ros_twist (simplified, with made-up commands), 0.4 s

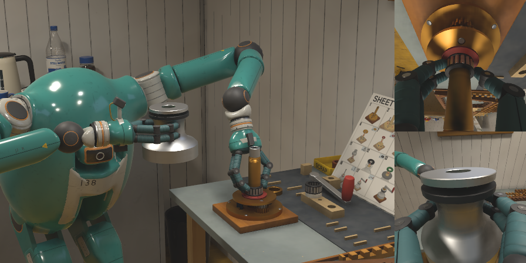R 480 -22 282, 38 93 -1, 93 -38 1, 64, tips 0 -41 145, 12 40 146, -12 40 146. L 539 217 90, 43 -14 -89, 33 94 1, 39, tips 0 28 145, 12 -28 146, -12 -27 147. Base. Camera 1582 -924 659, -72 65 -26, 67 74 -2

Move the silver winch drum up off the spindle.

right_twist: {linear: {x: 0.000, y: 0.000, z: 0.000}, angular: {x: 0.00, y: 0.00, z: 0.00}}
right_gripper: {position: 0.049}
right_thumb: {thumb_x: 0.000, thumb_y: 0.000, thumb_z: 0.000}
right_index: {index_x: 0.000, index_y: 0.000, index_z: 0.000}
right_middle: {middle_x: 0.000, middle_y: 0.000, middle_z: 0.000}
left_twist: {linear: {x: 0.000, y: 0.000, z: 0.000}, angular: {x: 0.00, y: 0.00, z: 0.00}}
left_gripper: {position: 0.045}
left_thumb: {thumb_x: 0.000, thumb_y: 0.045, thumb_z: 0.010}
left_index: {index_x: 0.000, index_y: -0.036, index_z: 0.006}
left_middle: {middle_x: 0.000, middle_y: -0.036, middle_z: 0.006}
cmd_vel: {linear: {x: 0.000, y: 0.000}, angular: {z: 0.000}}
